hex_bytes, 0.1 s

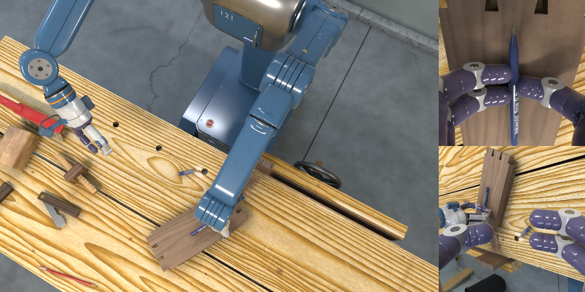R -278 817 217, 39 72 -58, -61 67 41, 30, tips 0 -25 130, 12 23 131, -12 23 131. L -11 1000 76, 0 100 1, 51 1 -86, 3, tips 0 12 129, 12 -8 130, -12 -7 131. Camera 1040, 0 96 27, 100 0 0

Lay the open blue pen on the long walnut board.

800800800800800800C2280080080080080080080080080080E7FE811800800800FFF80082680D8007E080C8007E681A
